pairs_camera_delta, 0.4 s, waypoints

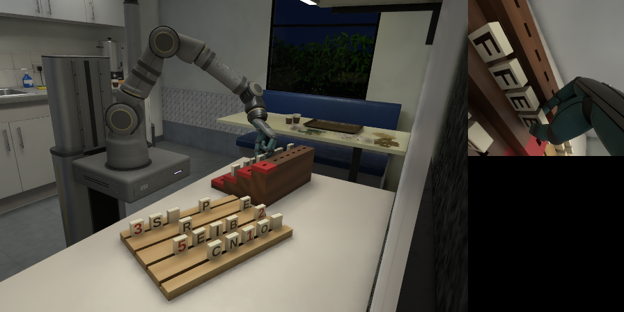R 86 1 939, -31 95 0, 75 24 -62, 8, tips 13 24 104, 13 54 105, 6 36 57. Base. Camera 1274, 4 -95 -32

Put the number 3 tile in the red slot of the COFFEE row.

position x=-7 y=-24 z=-16 rotation rx=+0.3 ry=+4.7 rz=+1.2 grip=+1 thumb thumb_x=+0 thumb_y=-1 thumb_z=+0 index index_x=+0 index_y=+1 index_z=+0 middle middle_x=+0 middle_y=+0 middle_z=+3 | base forward=+0 left=+0 turn_left=+0.0
